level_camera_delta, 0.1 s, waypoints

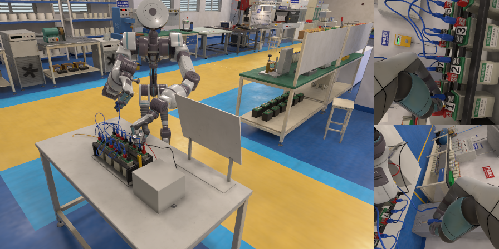R -359 546 1309, -49 78 -39, 54 -8 -84, 0, tips 22 46 152, 24 73 154, 9 56 78. L -242 747 1268, 11 72 -68, 96 9 25, 0, tips 19 -45 152, 24 -73 156, 9 -55 79. Base. Camera 920, 1 44 90, 100 -3 0

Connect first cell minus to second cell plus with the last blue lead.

R500499501500499500500t502511497i502489496m500499501 L502501500501500500500t500501500i500499499m500500500 B500500500
